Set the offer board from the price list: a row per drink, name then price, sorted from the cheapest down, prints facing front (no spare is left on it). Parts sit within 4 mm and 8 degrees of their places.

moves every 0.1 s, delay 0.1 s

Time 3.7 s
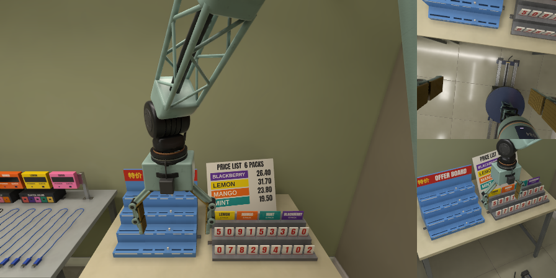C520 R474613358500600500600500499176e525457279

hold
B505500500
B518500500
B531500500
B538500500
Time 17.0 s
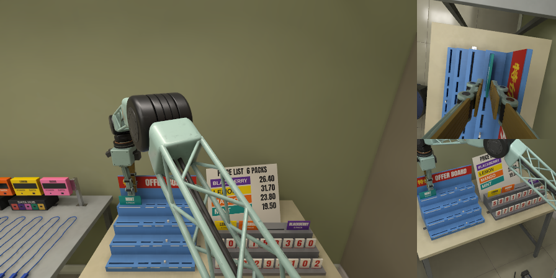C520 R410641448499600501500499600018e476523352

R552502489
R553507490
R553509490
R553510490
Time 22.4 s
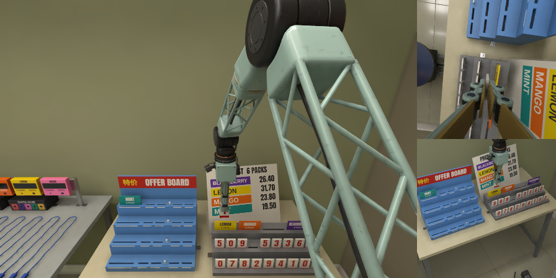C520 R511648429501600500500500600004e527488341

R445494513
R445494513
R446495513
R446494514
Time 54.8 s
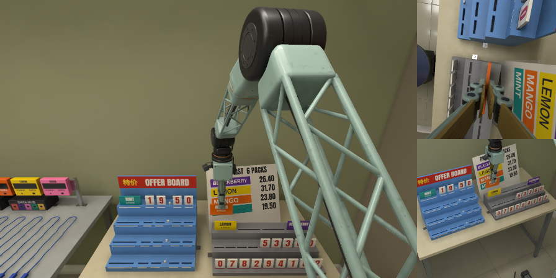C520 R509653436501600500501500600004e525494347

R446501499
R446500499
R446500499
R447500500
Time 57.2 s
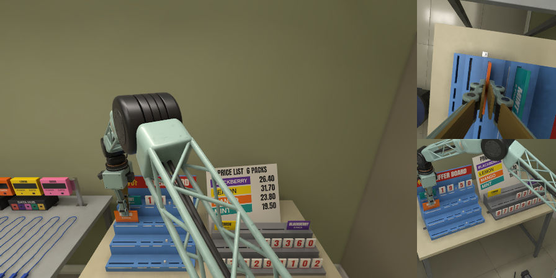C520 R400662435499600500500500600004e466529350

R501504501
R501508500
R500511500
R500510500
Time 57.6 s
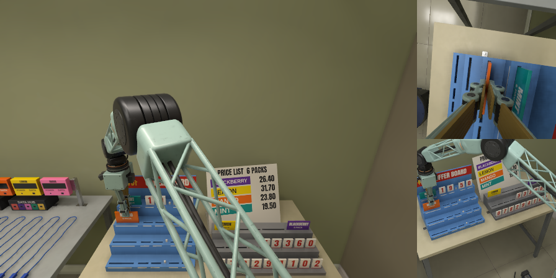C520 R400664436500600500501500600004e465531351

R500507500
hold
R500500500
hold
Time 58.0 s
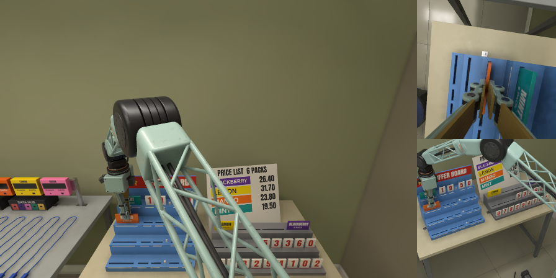C520 R400667436499600500500500600004e465531351

hold
R500500500500500500512
hold
hold
hold
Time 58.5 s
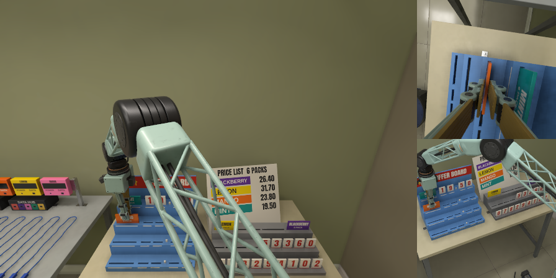C520 R400667436500600500500500600018e465531351

R500498500
R500491500
R502483500
R508477498
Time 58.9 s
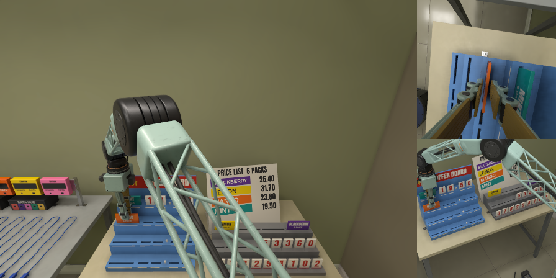C520 R400663436499600500500500600018e466529350

R516478496
R531484493
R544490491
R552497490
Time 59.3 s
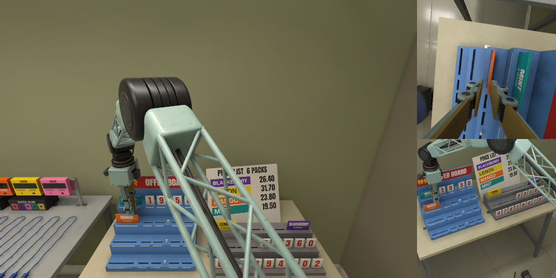C520 R413656433499600501500499600018e474517346

R553502489
R553506489
R552507488
R553509489499500498500
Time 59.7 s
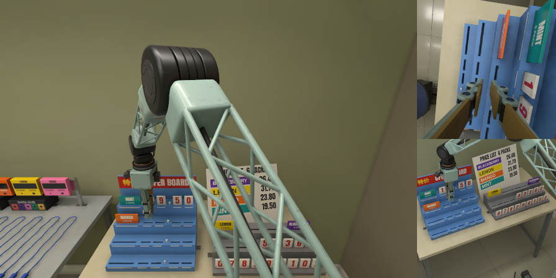C520 R436658427498600501501499600018e488505344

R553509489
R552510489
R552510489
R552511489
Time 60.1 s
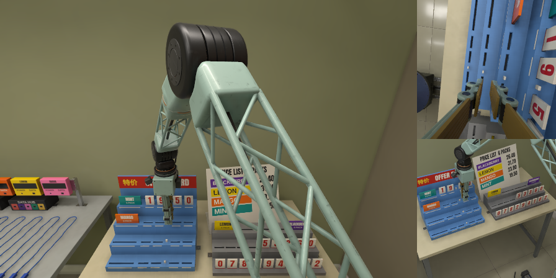C520 R460662422498600501500499600018e499499343

R552511489499500498506
R552511489
R551511489
R552510489
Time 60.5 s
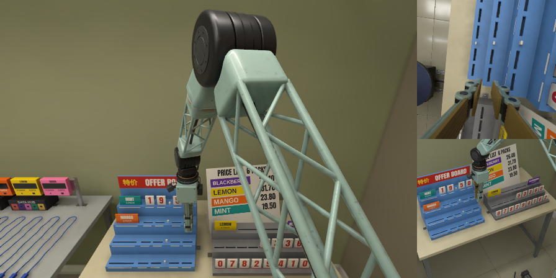C520 R483667417499600500501500600024e511494343

R552510489
R552511489
R552511489
R552511489
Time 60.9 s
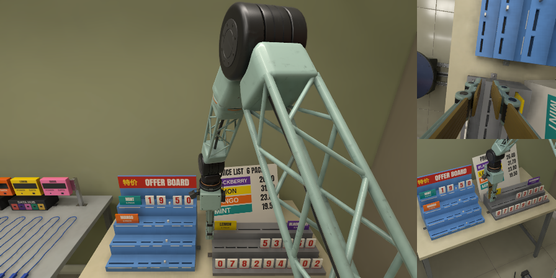C520 R506672412499600500500500600024e524492344

R552511489
R552512490
R551513490
R551516489
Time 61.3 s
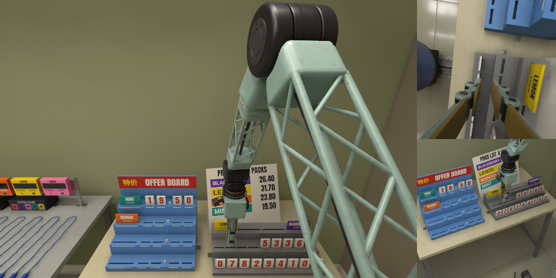C520 R529678407499600500500500600024e537492346

R549519490
R545524491
R540529492
R527532495
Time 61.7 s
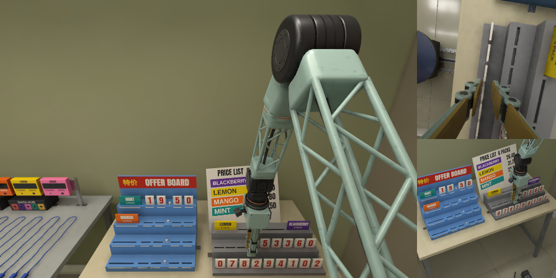C520 R549688402499600500500500600024e550496352

R513531498
R503525499
R500517500
R500508500
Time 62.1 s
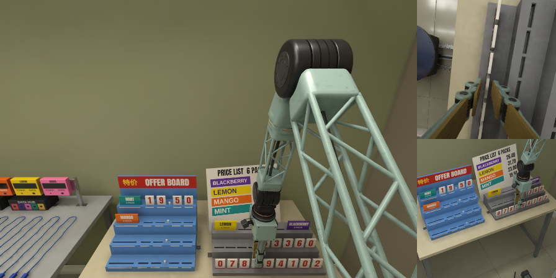C520 R552699401500600500501500600024e552504359

R500503500
hold
hold
R500500500500500500476
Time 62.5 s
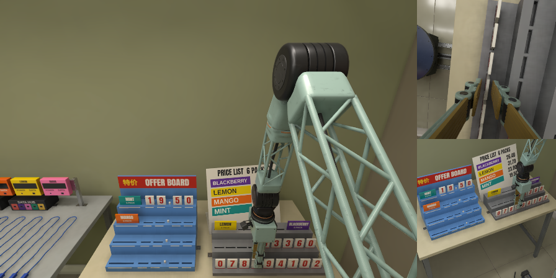C520 R552699401500600500500500600024e552504360

hold
hold
hold
hold
hold
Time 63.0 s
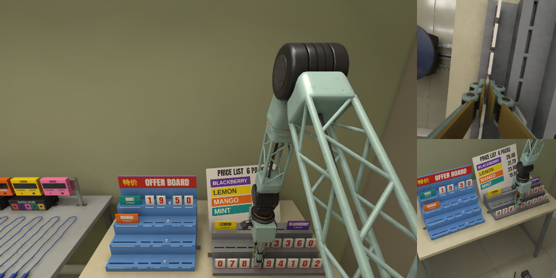C520 R552699401500600500500500600005e552504360

hold
hold
R500492500
R500482500
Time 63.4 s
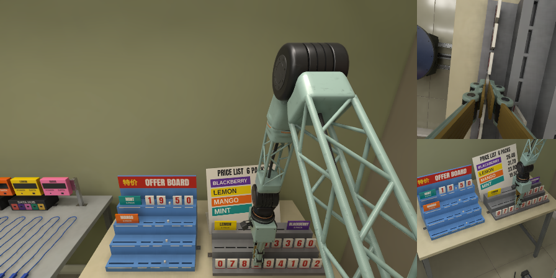C520 R552698401500600500500500600004e552503359

R500469500
R499459501
R493451502
R485451504
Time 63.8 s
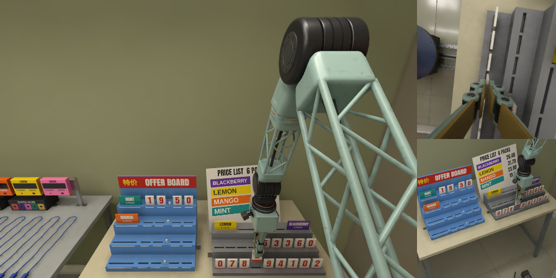C520 R551681402500600501500499600004e551491347

R472459507
R461470510
R452482513
R448489515500500501500
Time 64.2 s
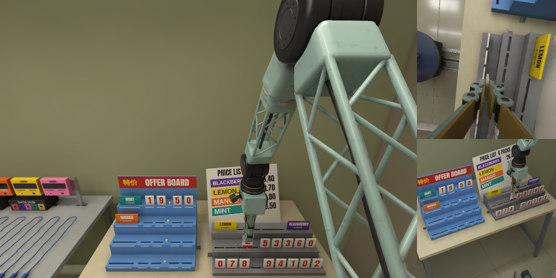C520 R536667406501600500501500600004e541485339

R447493514
R446494513
R446494514
R446494515
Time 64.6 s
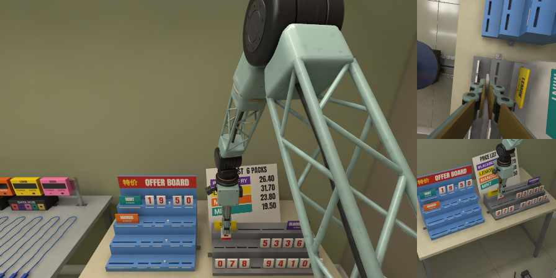C520 R512663412502600500501500600004e527487339

R447495514
R446495514
R446494514
R446494514
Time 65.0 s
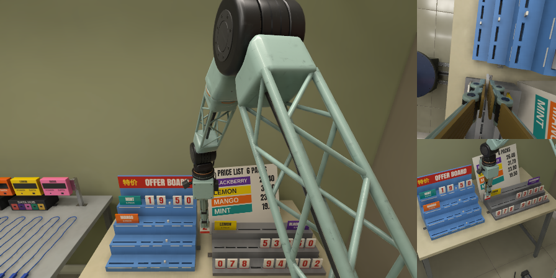C520 R489660418501600499501501600004e515491341

R447495514
R447495514
R447495514
R446496514
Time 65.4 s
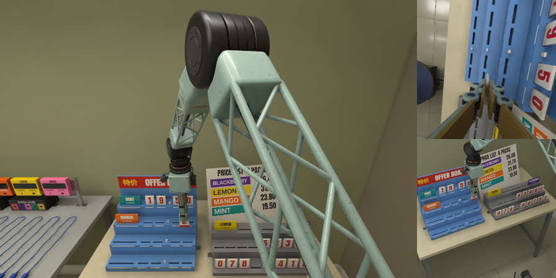C520 R465658424501600499501501600004e502497343

R446497514
R446498515
R447499514
R448502514
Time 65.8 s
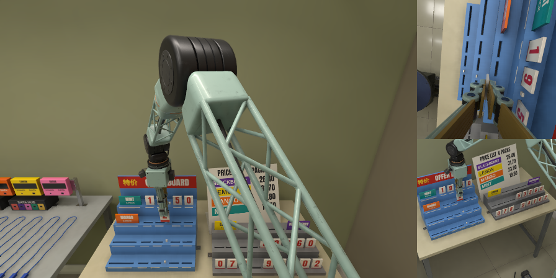C520 R442656431501600499501501600004e489507346

R455506512
R464510510
R478512507
R490512503
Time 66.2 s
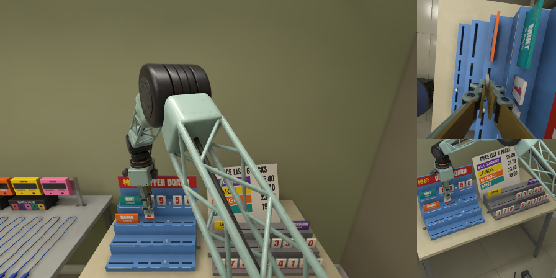C520 R426660435501600499501501600004e480516349

R498508501
hold
hold
hold
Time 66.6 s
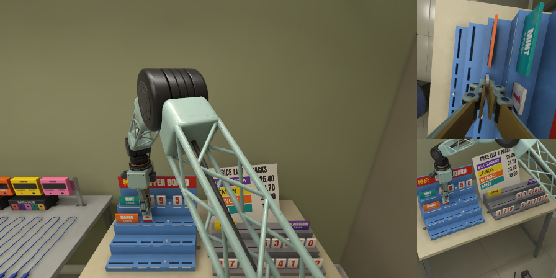C520 R425661435500600500501500600004e480517350

R500503500
R500506500
R500510500
R500511500
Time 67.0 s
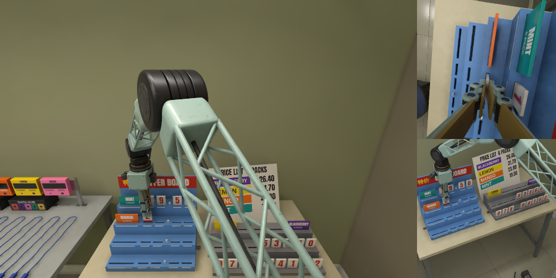C520 R425664435500600500501500600004e479518350

R500510500
R500506500
R500503500
hold
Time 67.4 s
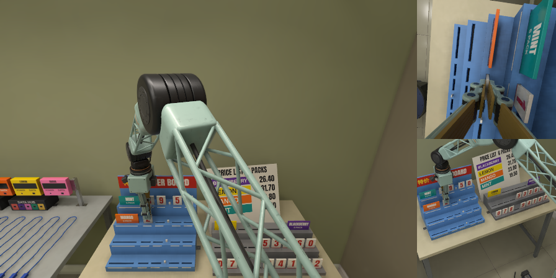C520 R425667435500600500501500600004e479519351

hold
R500501500500500500512
hold
hold
hold
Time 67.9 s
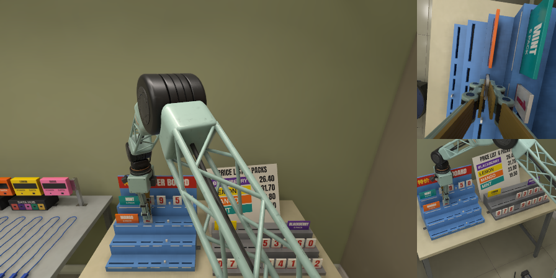C520 R425667435500600500501500600018e479519351

R500495500
R500487500
R504480499
R511478499
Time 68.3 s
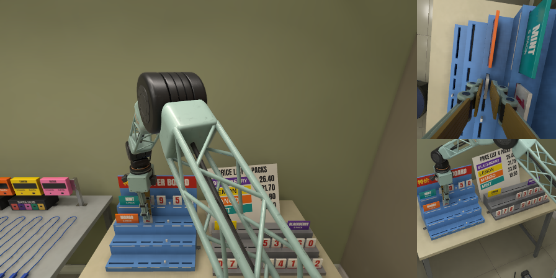C520 R425664435500600500501500600018e480516349

R523482498
R538488496
R548494495
R553498495
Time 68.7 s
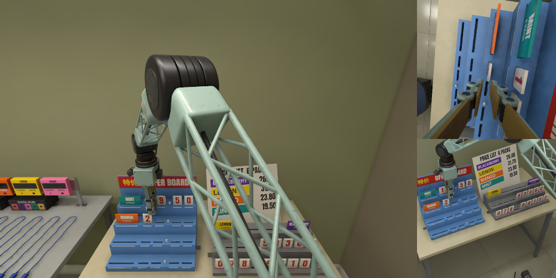C520 R438657434500600501501499600018e490507347

R553502495
R553503495
R553505495
R553506495
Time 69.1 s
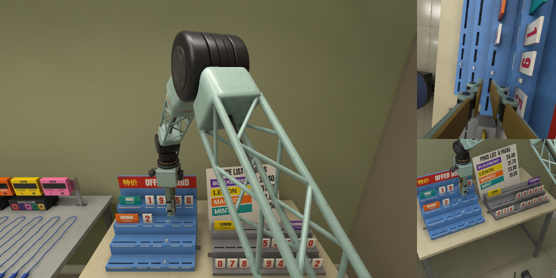C520 R462658431499600501501499600018e503500346

R553507495
R552507495
R552507495
R553508495
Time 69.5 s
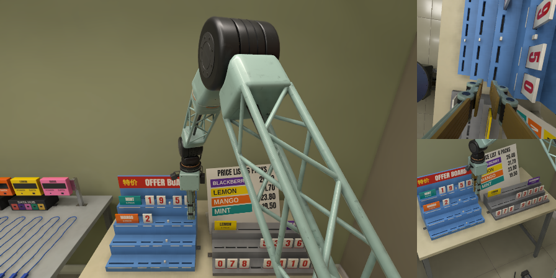C520 R485661429498600501501499600018e516496346

R553507495499500498506
R552507495
R552508495
R553507495500500499500
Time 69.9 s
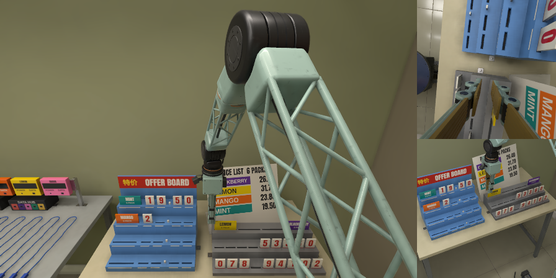C520 R508664426499600500501500600024e528494347

R553507495
R552507495
R552508495
R552508495
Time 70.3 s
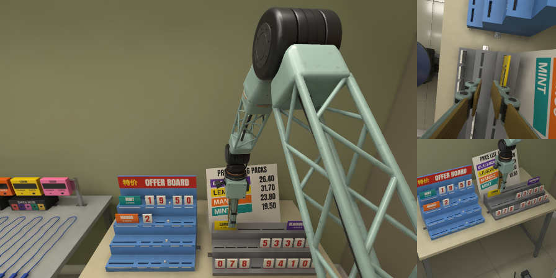C520 R532667424498600500500500600024e542493348

R552508495
R552508495
R553509495
R552511495
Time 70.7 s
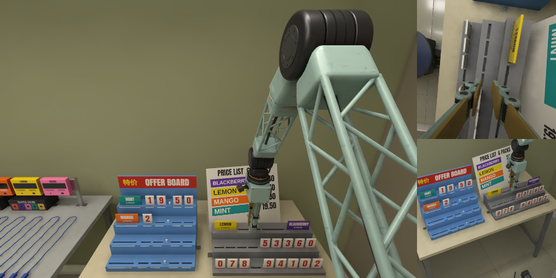C520 R555671421498600500501500600024e556493349

R549516495
R544521496
R534526497
R520528498
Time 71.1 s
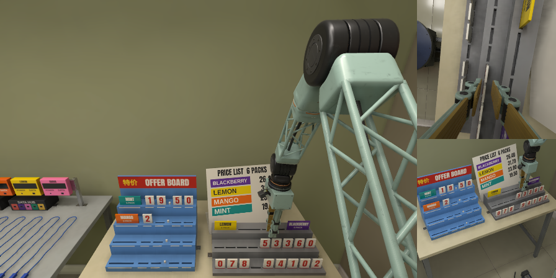C520 R576679419498600500501500600024e568499353

R508526500
R501520500
R499512500
hold
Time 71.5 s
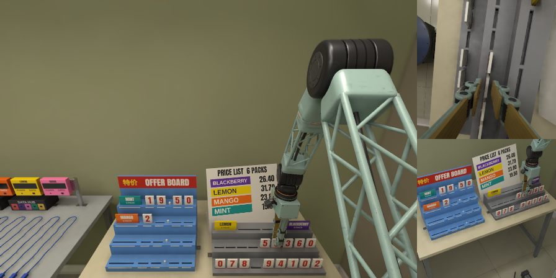C520 R580689419499600500501500600024e570504358

R500501500
hold
hold
R500500500500500500476
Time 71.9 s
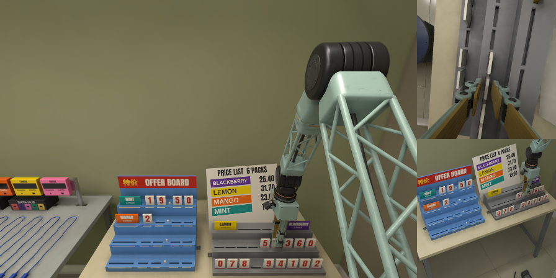C520 R580690419500600500501500600024e570504358

hold
hold
hold
hold
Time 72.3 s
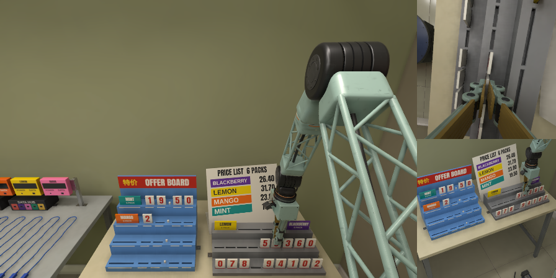C520 R580690419500600500501500600005e570504358

hold
hold
hold
R500492500
R500482500
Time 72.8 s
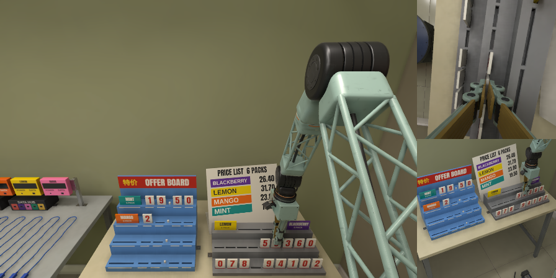C520 R580688419500600500501500600004e570503357

R499468500
R498458500
R493452500
R485451502
